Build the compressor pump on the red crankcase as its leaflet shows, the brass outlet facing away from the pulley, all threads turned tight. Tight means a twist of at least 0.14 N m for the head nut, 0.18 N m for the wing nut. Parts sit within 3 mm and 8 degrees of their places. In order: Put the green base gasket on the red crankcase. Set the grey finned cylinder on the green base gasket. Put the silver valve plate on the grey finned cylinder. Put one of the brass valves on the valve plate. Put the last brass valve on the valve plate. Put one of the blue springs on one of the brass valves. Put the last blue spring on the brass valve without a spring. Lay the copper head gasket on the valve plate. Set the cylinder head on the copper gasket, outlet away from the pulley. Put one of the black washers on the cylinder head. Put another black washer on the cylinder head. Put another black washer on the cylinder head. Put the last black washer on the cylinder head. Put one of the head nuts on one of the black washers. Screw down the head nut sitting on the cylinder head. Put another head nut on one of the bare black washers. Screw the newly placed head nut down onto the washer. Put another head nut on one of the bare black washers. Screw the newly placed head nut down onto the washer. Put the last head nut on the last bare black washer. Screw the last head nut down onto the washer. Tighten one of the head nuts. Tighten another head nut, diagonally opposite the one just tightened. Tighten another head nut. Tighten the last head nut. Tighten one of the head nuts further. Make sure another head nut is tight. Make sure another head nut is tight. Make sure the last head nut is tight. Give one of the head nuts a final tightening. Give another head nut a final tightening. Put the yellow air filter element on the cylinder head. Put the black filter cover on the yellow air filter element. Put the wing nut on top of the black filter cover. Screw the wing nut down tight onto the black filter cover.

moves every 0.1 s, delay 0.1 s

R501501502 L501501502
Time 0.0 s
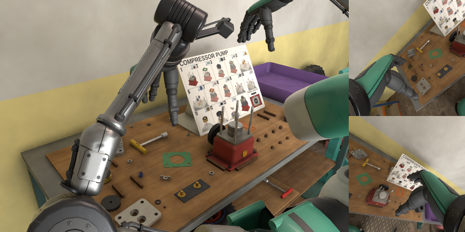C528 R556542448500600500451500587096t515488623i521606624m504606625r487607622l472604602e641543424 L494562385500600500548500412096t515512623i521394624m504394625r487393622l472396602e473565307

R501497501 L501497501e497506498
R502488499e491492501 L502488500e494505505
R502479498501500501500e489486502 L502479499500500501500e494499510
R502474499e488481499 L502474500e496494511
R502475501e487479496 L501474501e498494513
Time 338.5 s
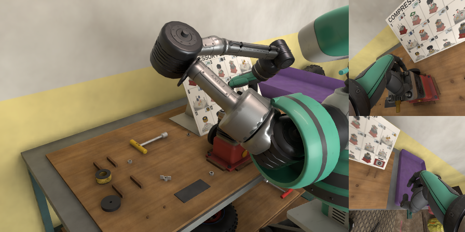C528 R650571512500600499467501594012t517528607i518566608m506543574r490541566l479538559e723571454 L556597460499600501578502437008t517468606i517434610m507456574r490460566l479461560e505535402

L512501498i501508497
L511501502i501510496
L498501514i502512495
L483500523i501508496e488510492
L481501515i500499501
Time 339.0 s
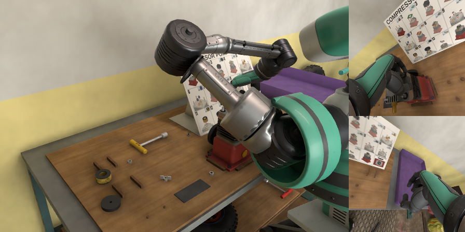C528 R651570511499600499467500594012t517528607i518566608m506543574r490541566l479538559e723571454 L555597465499600501577502437003t518468607i519443605m507456574r490460566l479461560e506536404

L490501500i499496502
L500500493i499495502
L505500493
L505501493
L503501493t498501500
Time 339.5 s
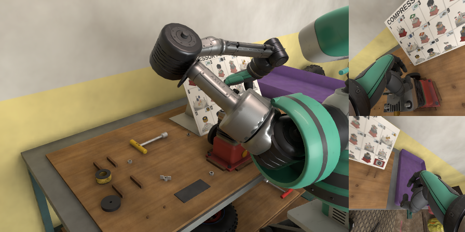C528 R651570512499600499467500594012t517528607i518566608m506543574r490541566l479538559e723571454 L553597464499600501577502437005t518467606i518438607m507456574r490460566l479461560e504536402

L500501494
L499501494
L497501494t497500501
L496501494
L499502494t495500501
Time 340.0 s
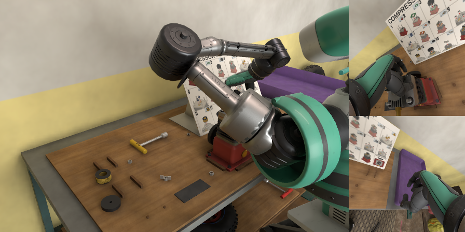C528 R651571512499600499467501594012t517528607i518566608m506543574r490541566l479538559e723571454 L553596462499600501577502437006t521468606i518438607m507456574r490460566l479461560e503537400

L503502494t493500500
L504502495t492499500
hold
Lt502500500
hold
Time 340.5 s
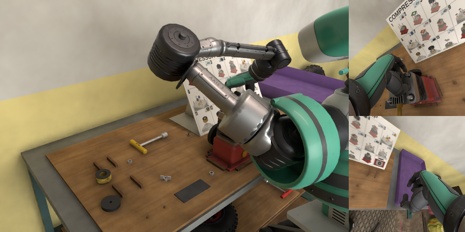C528 R650570512500600499466501594012t517528607i518566608m506543574r490541566l479538559e723571454 L553597460499600501577502437005t514468607i518438607m507456574r490460566l479461560e503536400

hold
Lt501500500
hold
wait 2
L502501495
L503501492
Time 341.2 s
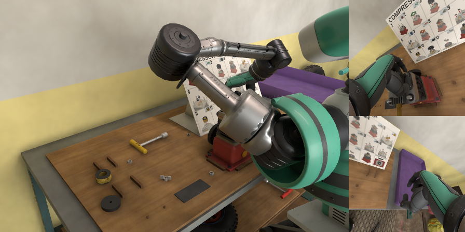C528 R650571512500600499467501594012t517528607i518566608m506543574r490541566l479538559e723571454 L554597460499600501577502437006t517468607i518438607m507456574r490460566l479461560e503536400

L504500495
L505500501i500501500
L506501504
L507501504i500503500
L509501502
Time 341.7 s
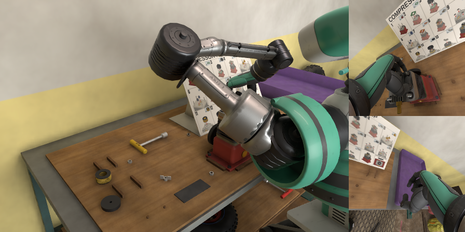C528 R650570512500600499467501594012t517528607i518566608m506543574r490541566l479538559e723571454 L555597460499600501577502437007t517468607i518436608m507456574r490460566l479461560e504536401

L509501500
L509501498i501504498
L510501496i501506498
L512501497i501508497e500498498
L510501501i502510496
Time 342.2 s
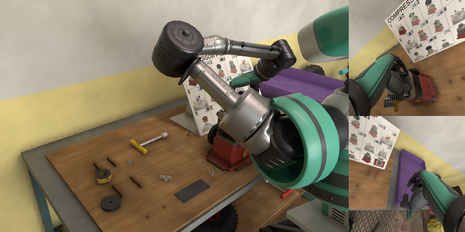C528 R650571512500600499467501594012t517528607i518566608m506543574r490541566l479538559e723571454 L557597461499600501578502437009t517468607i517432611m507456574r490460566l479461560e506535404

L496501512i502512495
L479500522i500502499
L479501515i499497501
L489502500
L501501493
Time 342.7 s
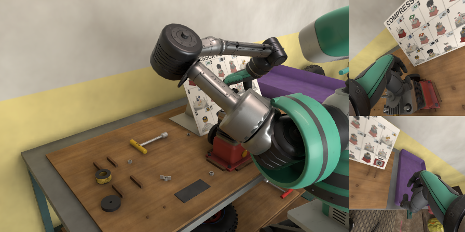C528 R650571512500600499467501594012t517528607i518566608m506543574r490541566l479538559e723571454 L552597466499600501577501437005t518468607i518440607m507456574r490460566l479461560e504537402

L505500492
L505500492t498501500
L503501492
L501502491t497502501
L499502491t497503501
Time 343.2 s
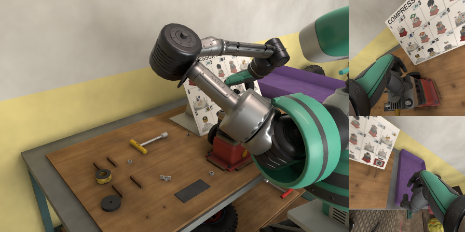C528 R650571512499600499467501594012t517528607i518566608m506543574r490541566l479538559e723571454 L553596463499600501577502437003t520466605i518439607m507456574r490460566l479461560e504537401

L497502492t496504502
L496502492t494504502
L500502492t492504502
L504503492t491504502
L504503494t490505502
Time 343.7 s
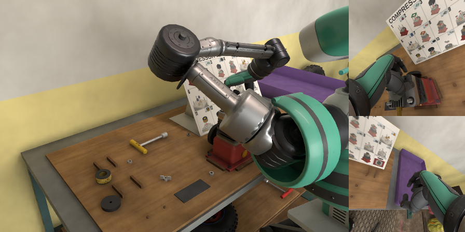C528 R651571512499600499467501594012t517528607i518566608m506543574r490541566l479538559e723571454 L553596462499600501578502437003t522466606i518439607m507456574r490460566l479461560e503537401

L502502495t489505502e495501493
Lt497501500
L503500499t503498499
hold
Lt503498499
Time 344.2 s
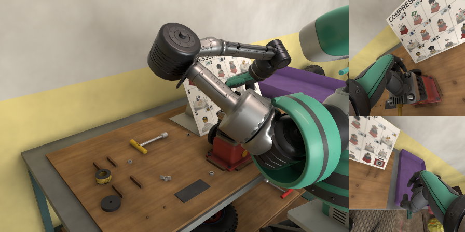C528 R650571512500600499466501594012t517528607i518566608m506543574r490541566l479538559e723571453 L553597460499600501577502437006t516469607i518439607m507456574r490460566l479461560e503536400

Lt502499500
hold
hold
Lt500501500i500498501
hold
Li500499500
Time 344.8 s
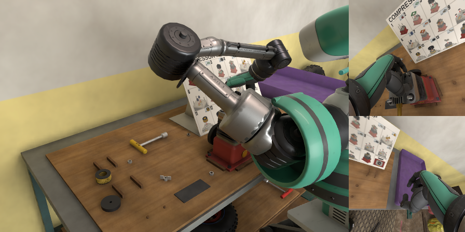C528 R650570512500600499467501594012t517528607i518566608m506543574r490541566l479538559e723571453 L553597461499600501577502437007t518469607i518437608m507456574r490460566l479461560e504536400

hold
L502499500
L502496500
L502491500
L502485499
L502484499
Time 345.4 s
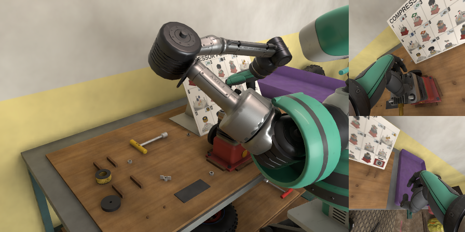C528 R650571512500600499467501594012t517528607i518566608m506543574r490541566l479538559e723571453 L553593461499600501577502437007t517469607i518438608m507456574r490460566l479461560e504535399

L501487499
L501492500
L502497500
hold
hold
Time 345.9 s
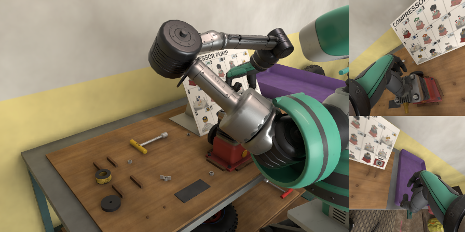C528 R650570512500600499467501594012t517528607i518566608m506543574r490541566l479538559e723571453 L553589461499600501577502437007t517469607i518438608m507456574r490460566l479461560e504534398

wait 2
L502500503500502500500t500503500i499497500
L502500509501504499500
L502500518501508498500
L502500525501511498500i500499500
L502501532502515497500e491513498
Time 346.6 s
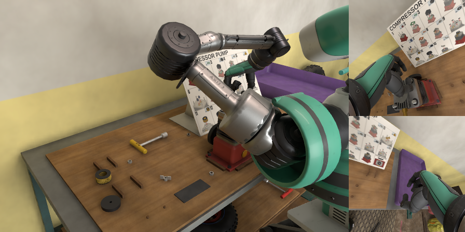C528 R650570512500600499467500594012t517528607i518566608m506543574r490541566l479538559e723571453 L554589467501600502571500429011t518472607i517435608m507456574r490460566l479461560e503536400

L503500537502517496500e491513499
L502500539502518496500
L502500539502517496500
L502501536502516496500
L502500531502514496500
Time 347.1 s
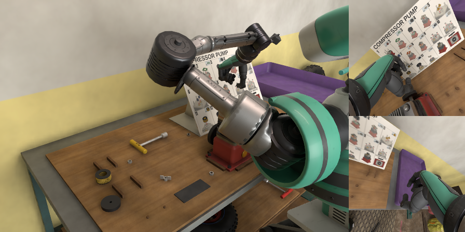C528 R650570512500600499467500594012t517528607i518566608m506543574r490541566l479538559e723571454 L554589486509600502547498412011t518472607i518434608m507456574r490460566l479461560e501542404

L502500522502510497500
L502500514502506498500
L503500506
L502500502501501500500
hold
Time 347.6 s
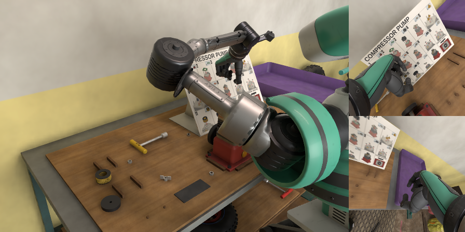C528 R650570512500600499467500594012t517528607i518566608m506543574r490541566l479538559e723571454 L555589493512599503538499407011t518472607i518434608m507456574r490460566l479461560e501544406

hold
L502501499
hold
hold
L502501499
hold
hold
L502500499
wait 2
B498502505
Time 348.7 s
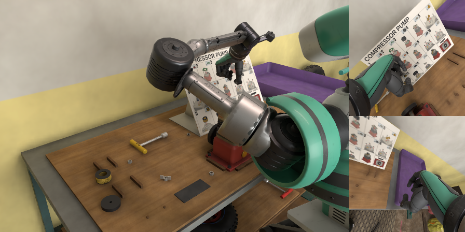C528 R650570512500600499467501594012t517528607i518566608m506543574r490541566l479538559e723571454 L555589493512599504538499407011t518472607i518434608m507456574r490460566l479461560e501545406

B493509518
B485518537
B477525553
B473529562
B473529563
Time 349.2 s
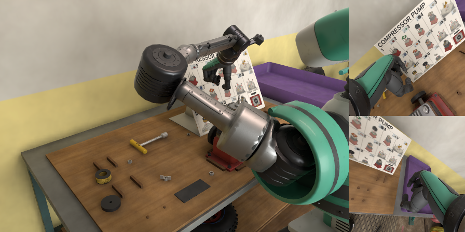C528 R627570504500600499454501589012t517528607i518566608m506543574r490541566l479538559e708571456 L535589472512599505550499413011t518472607i518434608m507456574r490460566l479461560e494544379

B477526556
B483518542
B491509523
hold
hold
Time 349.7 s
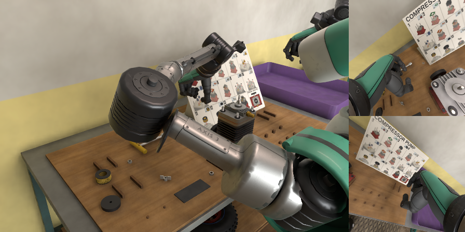C528 R608570494500600500444500583012t517528607i518566608m506543574r490541566l479538559e694571457 L521589451511599507560499420011t518472607i518434608m507456574r490460566l479461560e491545354

hold
hold
hold
hold
hold
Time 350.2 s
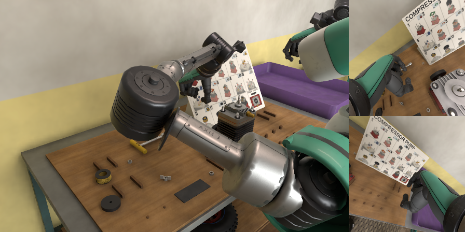C528 R608570494500600499444500583012t517528607i518566608m506543574r490541566l479538559e694571457 L521589452511599507560499420011t518472607i518434608m507456574r490460566l479461560e491545354

hold
hold
hold
L501504503500502500500
L500510508501504500500
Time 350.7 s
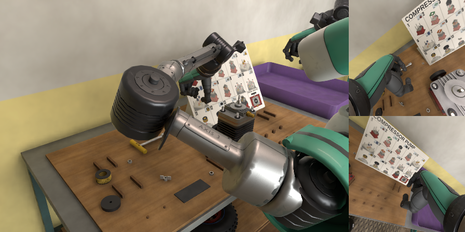C528 R609570494500600499444500583012t517528607i518566608m506543574r490541566l479538559e694571457 L521589452511599506559499419011t518472607i518434608m507456574r490460566l479461560e491545355

L498519516501507499500
L495527523502510498500
L494535529502513497500
L493539532503515497500e494526511
L493541534503515498500e496526512
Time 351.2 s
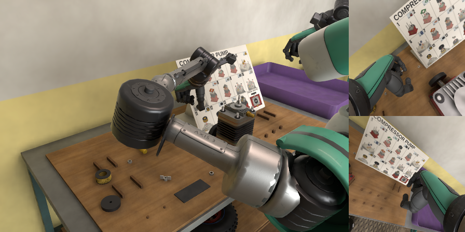C528 R608570494500600499444500583012t517528607i518566608m506543574r490541566l479538559e694571457 L519603464516599506543499410011t518472607i518434608m507456574r490460566l479461560e489554361

L493541534503515498500e498528515
L494542535503516497500e500532518
L493540534503516497500e503532520
L494539528502513497500
L496536521502509498500
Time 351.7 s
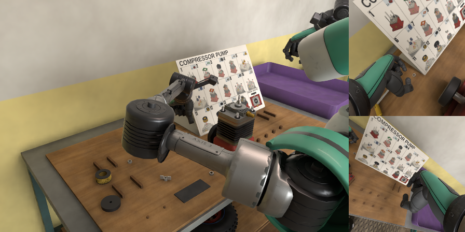C528 R608570494500600499444500583012t517528607i518566608m506543574r490541566l479538559e694571457 L515623481522597505518500402011t518472607i518434608m507456574r490460566l479461560e491568372

L498528512502505499500
L500518505
L501508501
L502504500
hold
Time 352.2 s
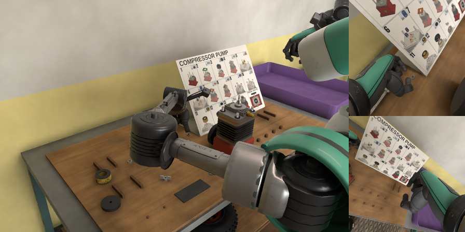C528 R609570494500600499444500583012t517528607i518566608m506543574r490541566l479538559e694571457 L514632484524597505514502401011t518472607i518434608m507456574r490460566l479461560e492574375

hold
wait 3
L501499500
hold
hold
hold
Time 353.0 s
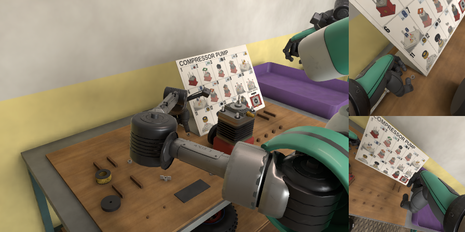C528 R609570494500600499444501583012t517528607i518566608m506543574r490541566l479538559e694571457 L514632484524597505514502401011t518472607i518434608m507456574r490460566l479461560e492574375

L503506500
L504511500
L506517500
L507519501
L507517501e500505500
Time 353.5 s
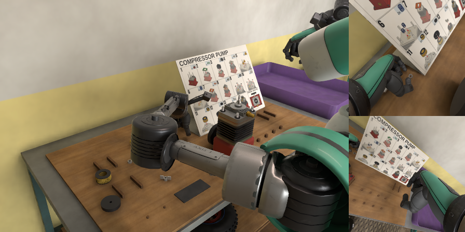C528 R609570494500600499444501583012t517528607i518566608m506543574r490541566l479538559e694571457 L516637484524597505514502401011t518472607i518434608m507456574r490460566l479461560e493577376

L505512500499500500500
hold
hold
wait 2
L502501500
L502502500
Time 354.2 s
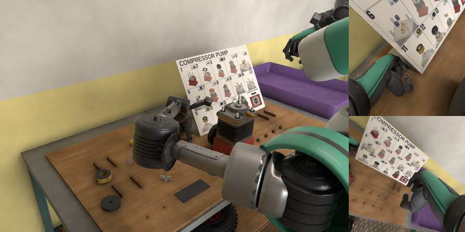C528 R609570494500600499444501583012t517528607i518566608m506543574r490541566l479538559e694571457 L516640484524597505514501401011t518472607i518434608m507456574r490460566l479461560e493577377

hold
hold
L502502500
hold
hold
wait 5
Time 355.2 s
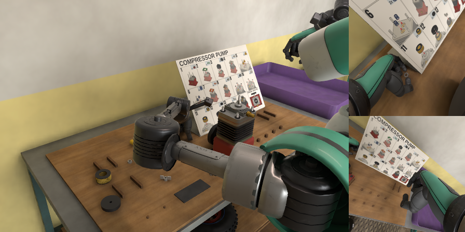C528 R609570494500600499444501583012t517528607i518566608m506543574r490541566l479538559e694571457 L517641484524597504514501401011t517472606i518434608m507456574r490460566l479461560e493577377

hold
Lt500496500i500504500
Lt500495500i500505500
Li501505500
Li501505500
Li501505500
Lt500498500i500505500
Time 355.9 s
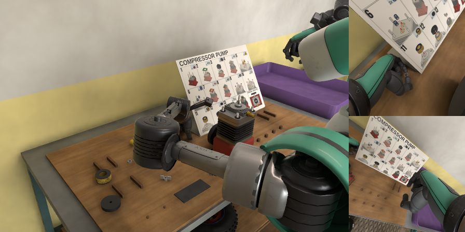C528 R609570494500600499444500583012t517528607i518566608m506543574r490541566l479538559e694571457 L517641484524597504514501401004t518468606i519442608m507456574r490460566l479461560e493577377

Lt500501500i500501499
Lt500498499i500502498m500500499r500500499l500500499
Lt501496498i501504497m500500497r500500497l501500497
hold
Lt500496498i501505498m500500497r500500497l501500497
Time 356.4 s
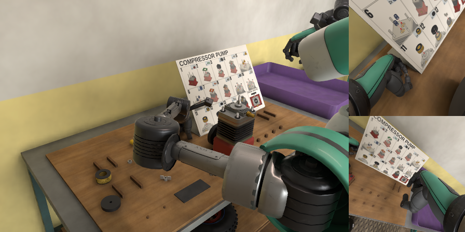C528 R609570494500600499444501583012t517528607i518566608m506543574r490541566l479538559e694571457 L517641484524597504514501401002t518467606i519443608m507456572r490460563l479461557e493577377

Lt499498499i500504499m500500497r500500497
Lt499499499i500503499m500500497r500500497l500500498
Lt499498499m500500497r500499498l500499498
hold
hold
L501500500i501504498r499499499
